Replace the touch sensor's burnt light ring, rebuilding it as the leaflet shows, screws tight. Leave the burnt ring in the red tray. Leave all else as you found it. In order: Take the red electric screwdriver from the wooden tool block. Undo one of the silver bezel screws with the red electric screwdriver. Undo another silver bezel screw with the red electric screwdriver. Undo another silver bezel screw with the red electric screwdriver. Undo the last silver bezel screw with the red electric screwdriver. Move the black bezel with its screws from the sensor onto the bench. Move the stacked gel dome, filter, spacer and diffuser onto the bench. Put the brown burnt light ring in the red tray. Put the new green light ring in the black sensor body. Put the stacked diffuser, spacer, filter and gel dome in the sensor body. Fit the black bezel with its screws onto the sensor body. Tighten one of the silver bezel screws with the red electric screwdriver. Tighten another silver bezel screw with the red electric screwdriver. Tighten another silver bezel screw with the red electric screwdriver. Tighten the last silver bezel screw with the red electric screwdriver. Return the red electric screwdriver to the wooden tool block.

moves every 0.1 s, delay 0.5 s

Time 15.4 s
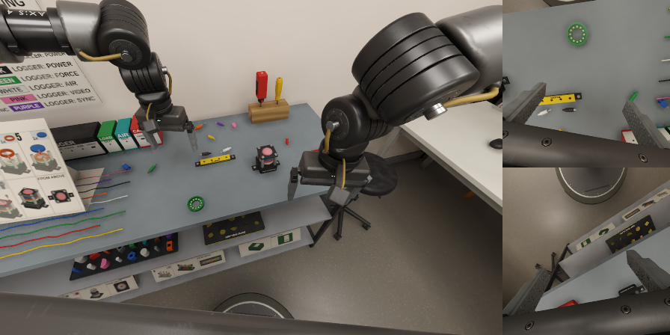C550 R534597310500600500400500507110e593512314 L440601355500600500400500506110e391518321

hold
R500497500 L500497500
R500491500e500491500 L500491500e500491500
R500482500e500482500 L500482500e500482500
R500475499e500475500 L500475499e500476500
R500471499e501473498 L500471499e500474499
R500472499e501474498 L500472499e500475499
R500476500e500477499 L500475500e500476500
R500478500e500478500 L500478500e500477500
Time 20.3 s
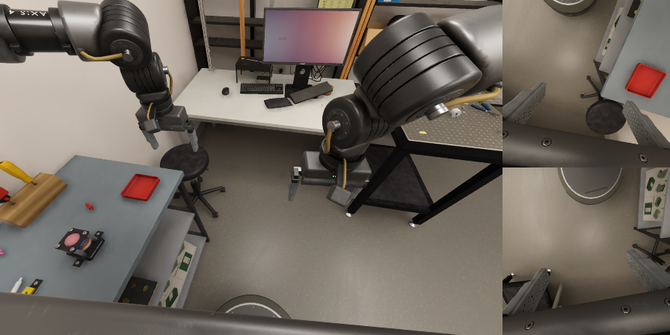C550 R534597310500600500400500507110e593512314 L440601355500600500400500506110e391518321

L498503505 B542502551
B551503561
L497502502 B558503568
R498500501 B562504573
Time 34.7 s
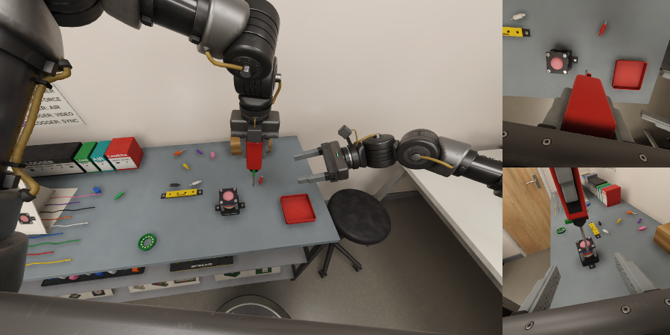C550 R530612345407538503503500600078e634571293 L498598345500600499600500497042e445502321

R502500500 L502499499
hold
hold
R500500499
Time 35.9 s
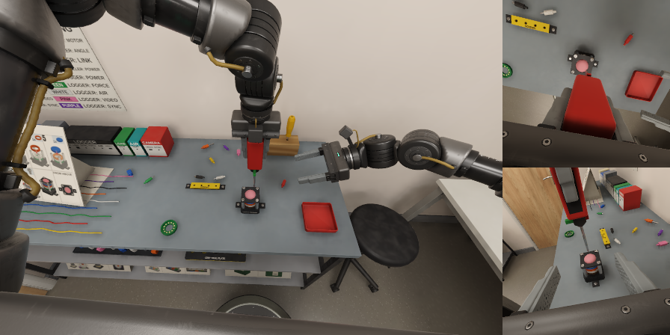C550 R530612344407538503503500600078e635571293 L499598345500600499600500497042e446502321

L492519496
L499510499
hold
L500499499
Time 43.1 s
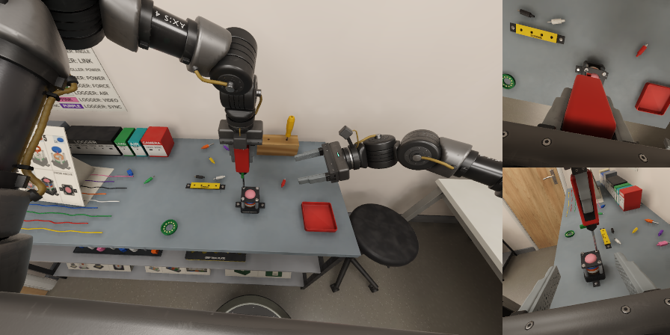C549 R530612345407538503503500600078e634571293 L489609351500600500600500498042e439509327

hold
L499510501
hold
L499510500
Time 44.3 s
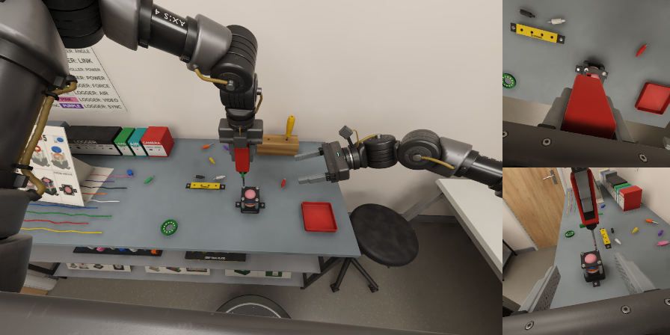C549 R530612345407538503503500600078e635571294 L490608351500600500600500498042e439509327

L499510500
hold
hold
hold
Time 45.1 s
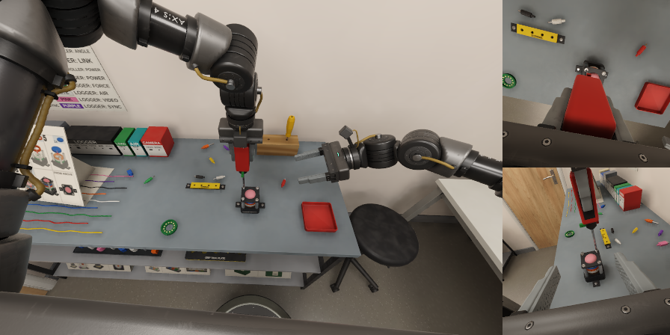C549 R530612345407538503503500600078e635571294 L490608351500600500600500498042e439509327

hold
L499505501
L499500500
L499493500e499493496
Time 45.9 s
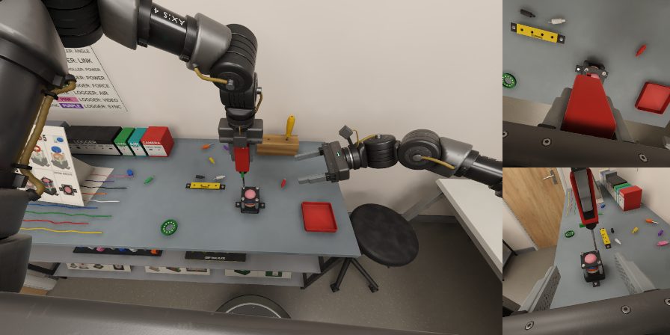C550 R530612345407538503503500600078e635571293 L489607351500600499600500498042e439508326

L530504499
L519513500
L508515500
L500510500
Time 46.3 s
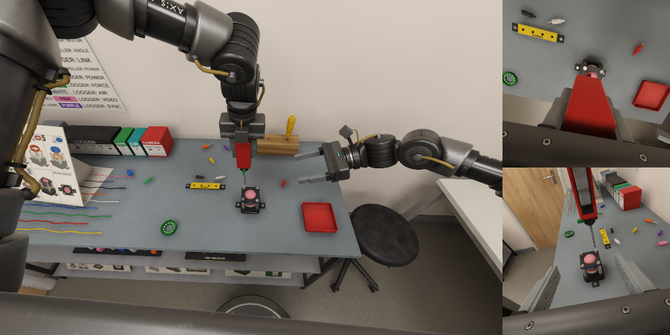C550 R530612345407538503503500600078e635571293 L494602351500600499600500498042e443505324

hold
hold
hold
hold
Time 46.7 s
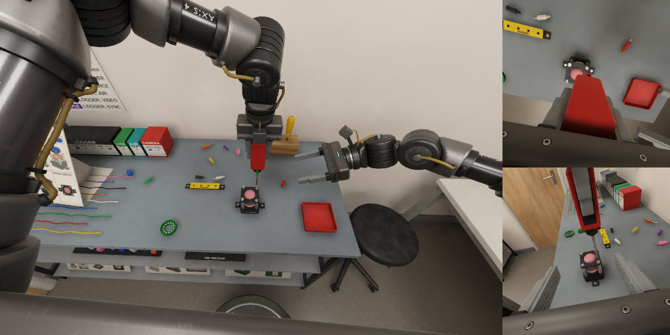C550 R530612344407538503503500600078e634571292 L501606350499600499600501498042e449509324

L501501500
L500503500
L500508499
L500511499
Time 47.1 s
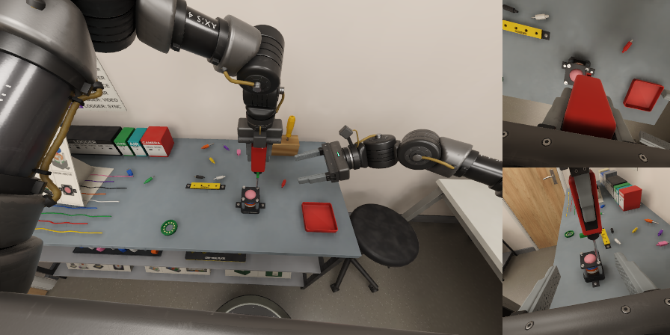C550 R530612344407538503503500600078e635571293 L502607350500600499600500498042e450510325

L500510499
L500510500
hold
hold
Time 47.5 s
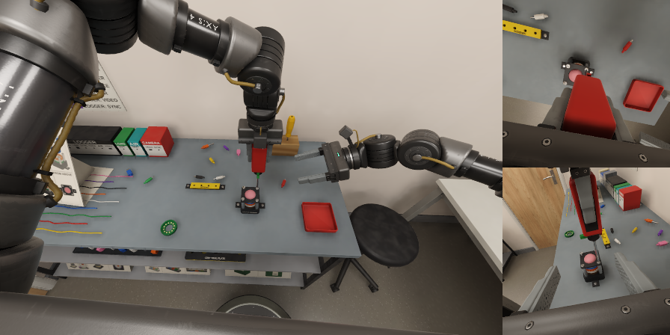C550 R530612344407538503503500600078e635571293 L502609350500600499600500498042e451511326

hold
hold
L500509500
hold
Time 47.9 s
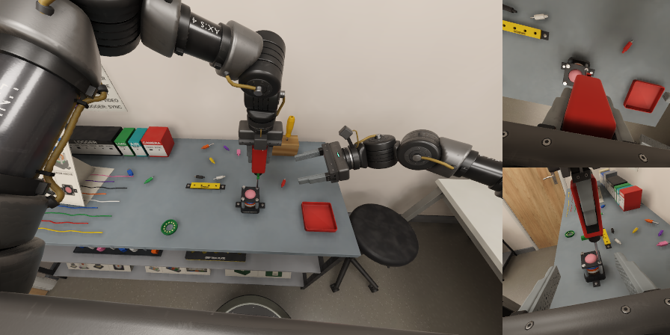C549 R530612345407538503503500600078e635571294 L502609351499600500600501498042e451511326

L500509501
hold
hold
L500509500
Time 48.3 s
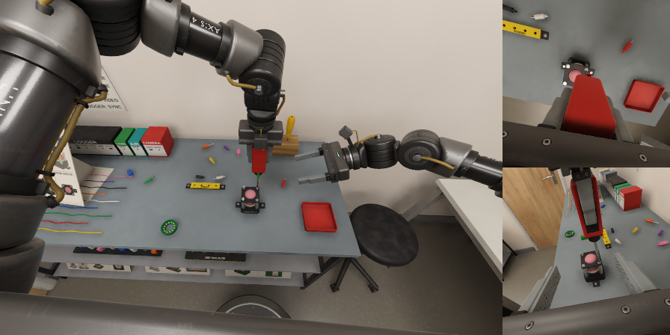C549 R530612345407538503503500600078e635571294 L502609351499600500600501498042e451511326

hold
L500509501
hold
L499509501
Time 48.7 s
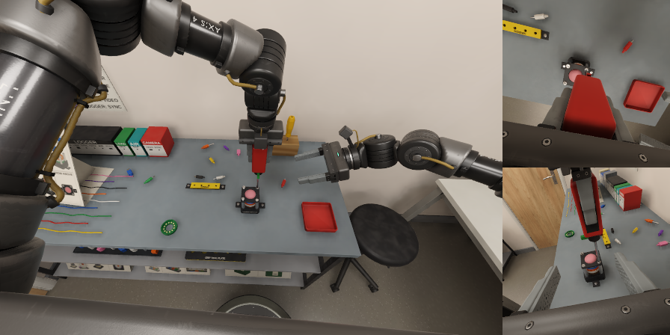C549 R530612345407538503503500600078e635571294 L502608351499600500600501498042e451511326

L499509500
hold
L500509500
L500509501
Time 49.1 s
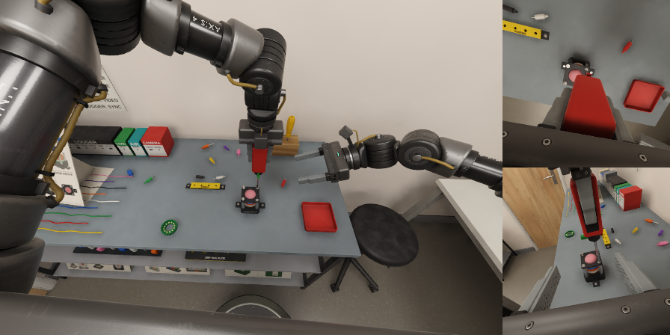C549 R530612345407538503503500600078e635571293 L502608351499600499600501498042e451511326

L500509501
hold
L500509500
hold
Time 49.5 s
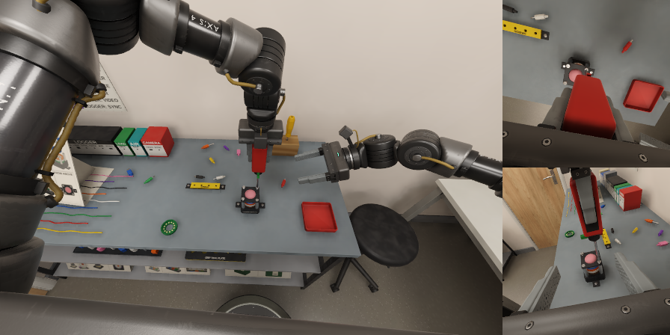C549 R530612345407538503503500600078e635571294 L502608351499600500600501498042e451511326

hold
hold
hold
hold
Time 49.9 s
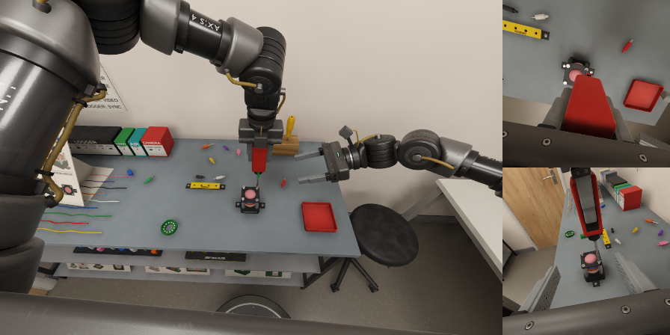C549 R530612345407538503503500600078e635571294 L502608351499600500600501498042e451510326

hold
hold
L499505501
L499500501
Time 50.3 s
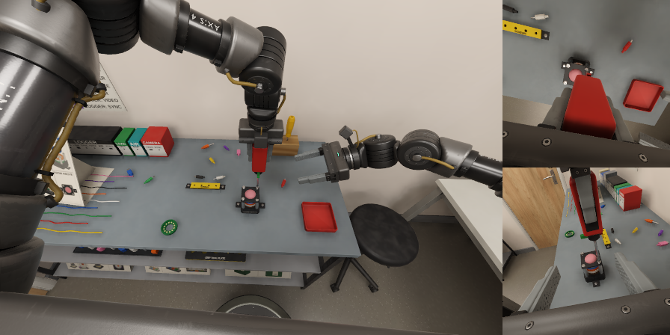C549 R530612345407538503503500600078e635571294 L502608351499600500600501498042e451510326

L500493501
L500486498
L500482487
L499485475
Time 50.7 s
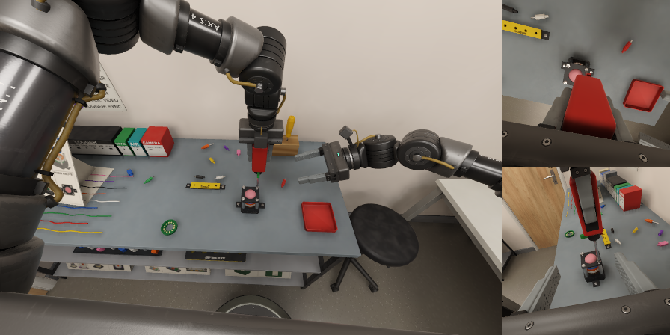C549 R530612345407538503503500600078e635571293 L502608351499600500600501498042e451510326

L499494469e493489495
L498504472e495495498
L499512481
L499515492
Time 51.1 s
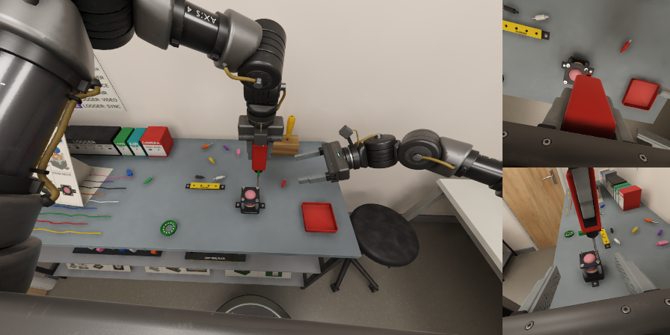C550 R530612344407538503503500600078e635571292 L502604349500600499600500498042e449507324

L500511498
hold
hold
hold
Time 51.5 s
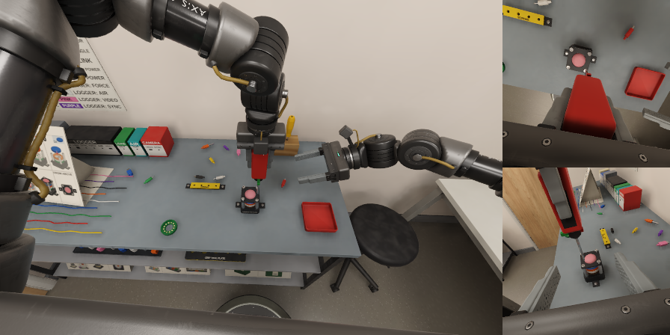C550 R530612345407538503503500600078e635571293 L502604339500600499600500498042e448505323

hold
L499501500
L498504500
L498509500
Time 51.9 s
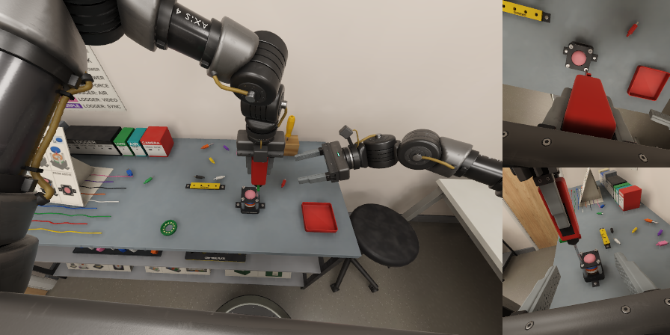C550 R530612344407538503503500600078e635571293 L502607338500600499600500498042e448507324

L499511500
L499510500
hold
hold
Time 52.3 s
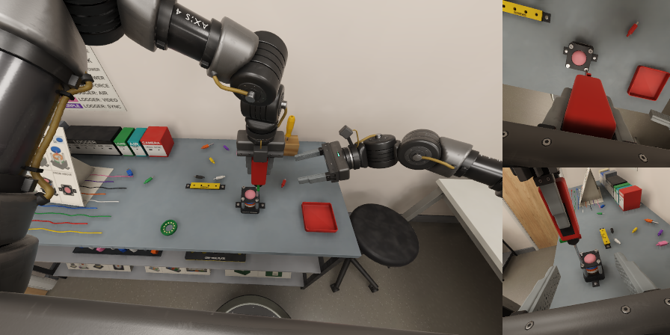C550 R530612344407538503503500600078e635571293 L501608338500600499600500498042e448508324

hold
hold
hold
hold
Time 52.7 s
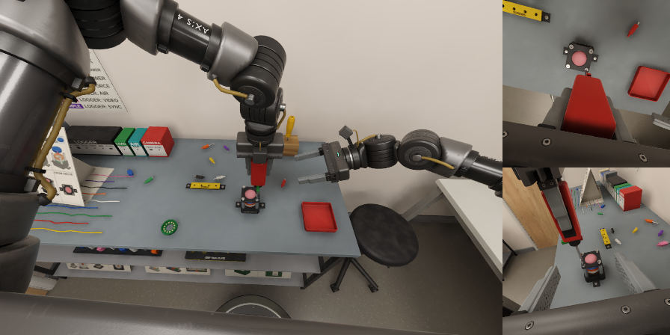C549 R530612345407538503503500600078e635571294 L501609339500600500600500498042e448509326

hold
L499510501
hold
hold
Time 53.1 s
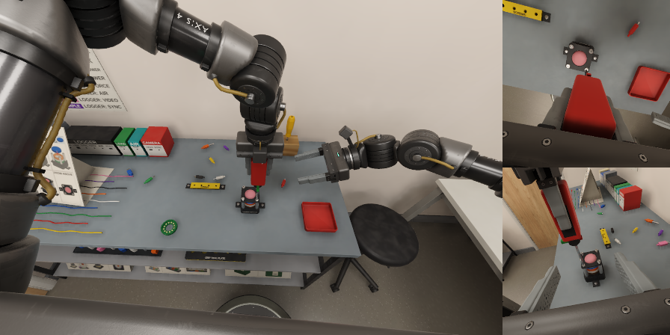C549 R530612345407538503503500600078e635571294 L501608339500600499600500498042e448508326

L499510500
hold
hold
L499510501
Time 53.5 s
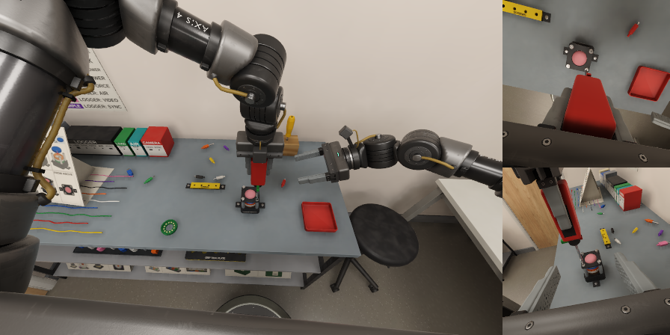C549 R530612345407538503503500600078e635571294 L501608339500600499600500498042e448508326

hold
L499510501
hold
hold
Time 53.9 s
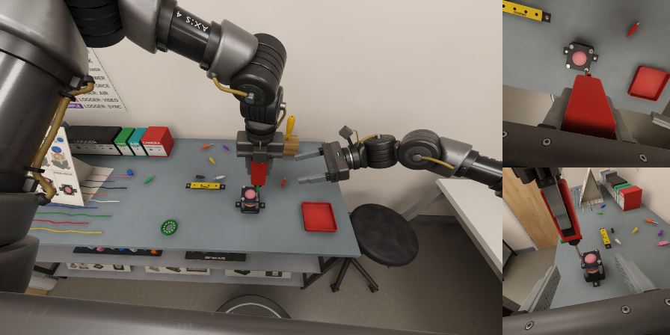C549 R530612345407538503503500600078e635571294 L501608339500600500600500498042e448508325

L499510500
hold
hold
L499510501
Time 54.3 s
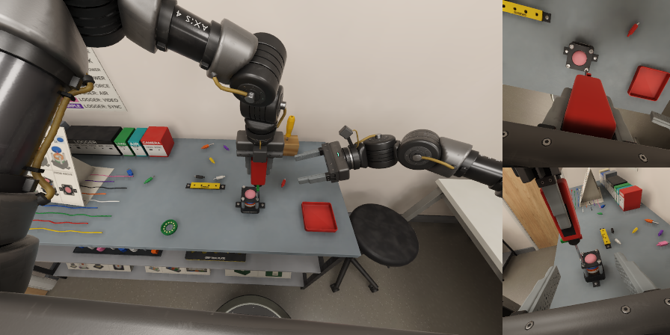C549 R530612345407538503503500600078e635571294 L501608339500600499600500498042e448508325

hold
hold
hold
hold
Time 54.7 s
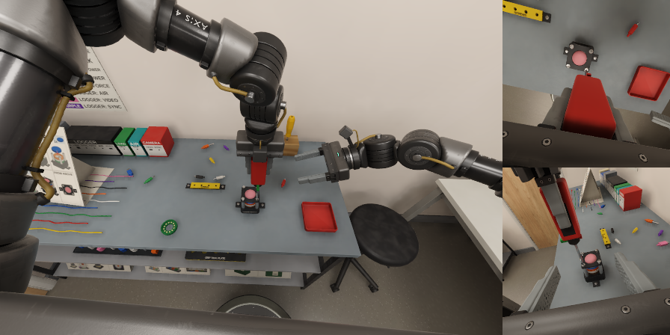C549 R530612345407538503503500600078e635571294 L501607339500600500600500498042e448508325

hold
hold
hold
R490501502 L499505500
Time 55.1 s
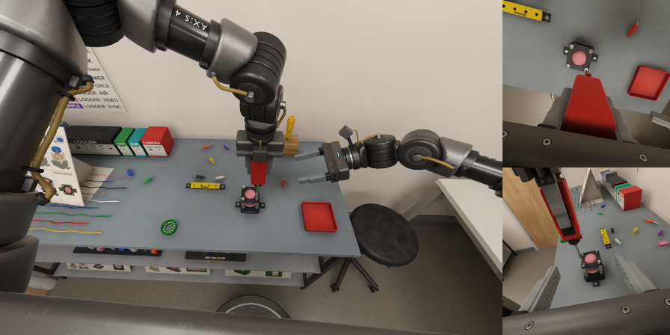C549 R530612345407538503503500600078e635571293 L501608339500600499600500498042e447508325

R478501502 L499500500
R463500501 L499493501
R454499501 L498486502
R449499500 L495480508
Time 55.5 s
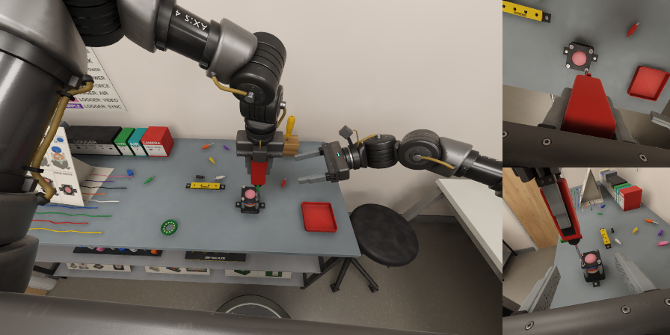C549 R530612345407538503503500600078e635571293 L501608339500600500600500498042e447508325

R449499499500499500500 L492479513
R457499499 L491483515
R466500501 L493488513
R476501501 L496494508
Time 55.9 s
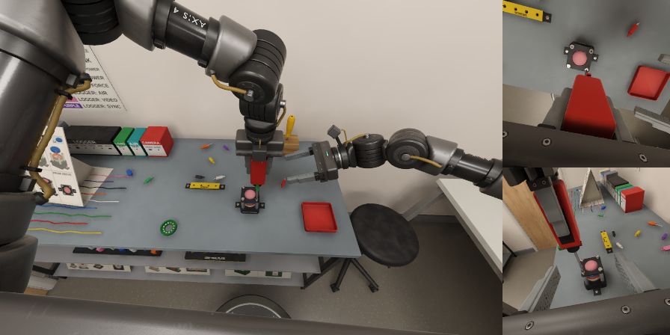C550 R518612344407538503503500600078e628573298 L501605338500600499600500498042e447506323

R483500500
hold
R497499499
hold
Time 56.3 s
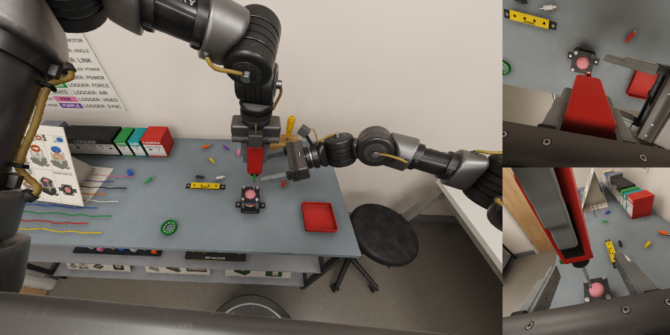C550 R501612345407538502502500600078e618576308 L498599344500600499600500498042e444503322

hold
hold
R500501504
R500501508
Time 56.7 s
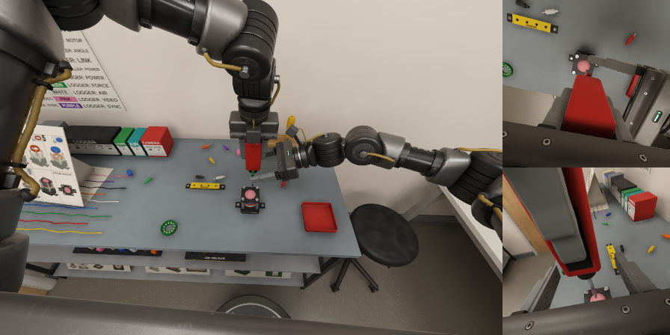C550 R496612345407538502502500600078e614577310 L498598345500600499600500498042e444503322

R500500511
R500500511
R500500508
hold
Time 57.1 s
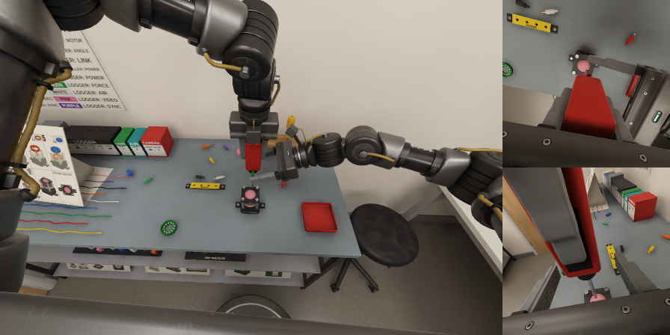C550 R496612345407538502502500600078e614577310 L498599344500600499600500498042e444503322

hold
hold
R500500495
R499500491 L498498499
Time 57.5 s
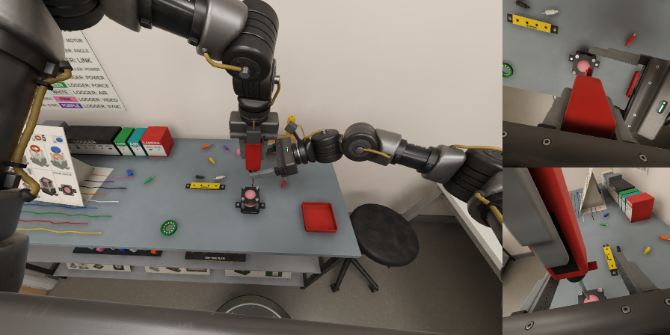C550 R496612349407538501502500600078e612577311 L498599345500600499600500498042e444503322

R499500491 L489494500
L478488501e480489495
R500500499 L464481501e468483491
L455475501e460480488
R499503500500500496500 L451470499e455479484
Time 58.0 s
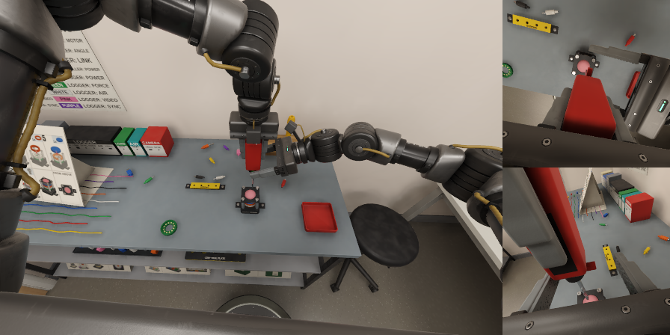C550 R496612348407538502502500600078e613577311 L498599344500600499600500498042e444503322

R498506499500500492500 L451468498e455479481
R498510498500500487500 L452467496e457480477
R498512498500500483500e485474515 L451468495e458482475
R498514498499500481500 L448473495e457485475
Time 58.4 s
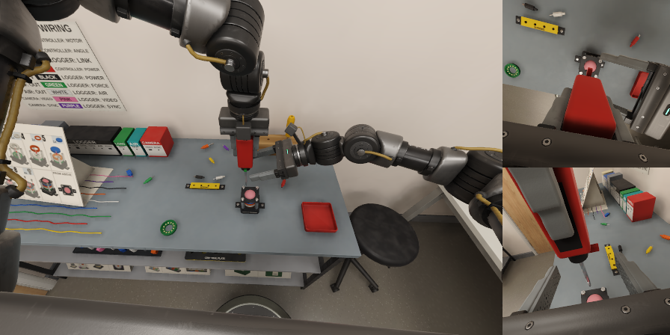C550 R496612347407538502502500600078e613577310 L488594345500600499600500498042e432497319

R498513499499500480500 L446479496e457490476
R498514499499500479500 L443486497e454500481
R499514499500500479500 L443491497e452508484
R500514499500500480500 L443495497e455509483
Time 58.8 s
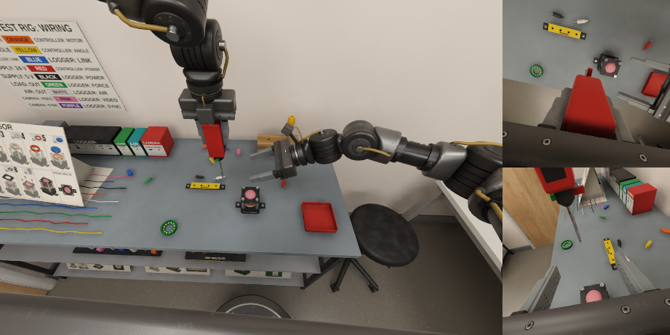C550 R496615346413549502502500600078e610571314 L469582344500600499600500498042e415490311

R500514499500500480500 L447496497e463506481
R500513498499500480500 L458496498e473503483
R501512498500500479500 L471496498e482502488
R501512498500500479500 L485497499e491500493
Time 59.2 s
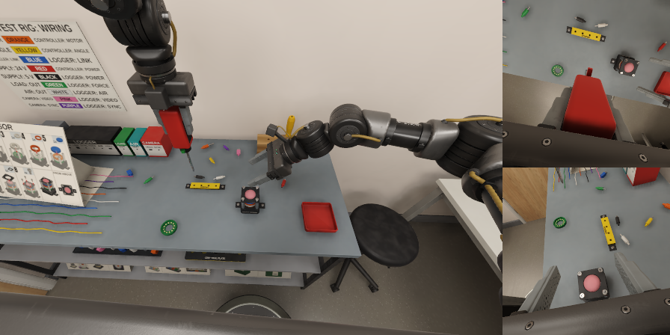C550 R495620346429570501502500600078e599560321 L448574342500600499600500498042e397489303

R501512499500500480500
R501512499499500480500
R502511499499500480500 L501499500
R501510498500500480500
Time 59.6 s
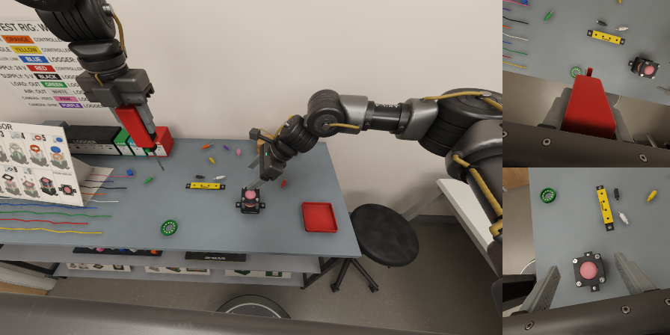C550 R495626346450586501502500600078e585552326 L429573341500600499600500498042e385491297

R500509498500500482500
R500507498500500485500
R501505499500500490500e470491496
R501503499500500495500e482493497
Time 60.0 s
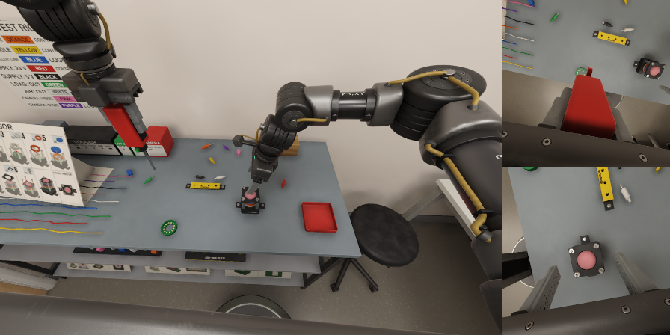C550 R495631345475597500502500600078e566545328 L426573341500600499600500498042e384491296

R501500500500500498500e494497499
Re499499500
hold
hold
